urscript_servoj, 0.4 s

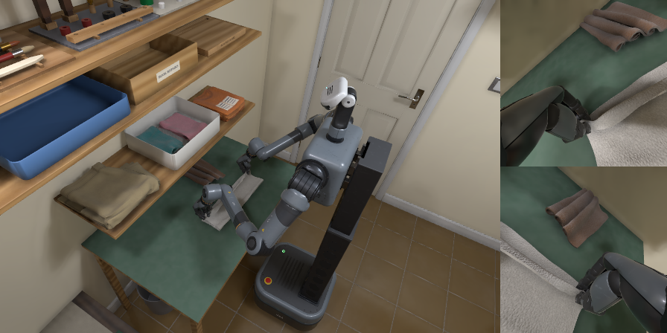R joints 25 47 -62 106 25 -69 70, 485 -146 48, -29 2 -96, 96 -7 -29, 0, tips 16 34 123, 24 49 124, 6 49 125, -13 48 121. L joints 11 37 -36 100 23 -70 40, 509 218 48, -29 0 -96, -96 1 29, 0, tips 16 -40 123, 24 -57 125, 6 -55 125, -13 -48 121. Torso joints 747. Base. Camera -58 998 1365, 29 -64 -71, -88 -47 7
servoj([0.4422, 0.8163, -1.0821, 1.8428, 0.4344, -1.1976, 1.2230]) # right
rq_move(255) # right
set_thumb([0.016, 0.034, 0.123]) # right
set_index([0.024, 0.049, 0.124]) # right
set_middle([0.006, 0.049, 0.125]) # right
set_ring([-0.013, 0.048, 0.121]) # right
servoj([0.1876, 0.6456, -0.6253, 1.7423, 0.4098, -1.2289, 0.6942]) # left
rq_move(255) # left
set_thumb([0.016, -0.040, 0.123]) # left
set_index([0.024, -0.057, 0.125]) # left
set_middle([0.006, -0.055, 0.125]) # left
set_ring([-0.013, -0.048, 0.121]) # left
set_torso([0.747])
set_base([0.000, 0.000, 0.0000])

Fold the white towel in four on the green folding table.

servoj([0.4729, 0.8103, -1.0959, 1.8176, 0.4812, -1.2021, 1.2127]) # right
set_thumb([0.021, 0.065, 0.109]) # right
set_index([0.022, 0.028, 0.115]) # right
set_middle([0.006, 0.038, 0.119]) # right
servoj([0.2169, 0.6361, -0.6281, 1.7107, 0.4454, -1.2557, 0.6798]) # left
set_thumb([0.022, -0.072, 0.107]) # left
set_index([0.022, -0.036, 0.115]) # left
set_middle([0.006, -0.044, 0.119]) # left
set_base([0.000, 0.000, -0.0001])
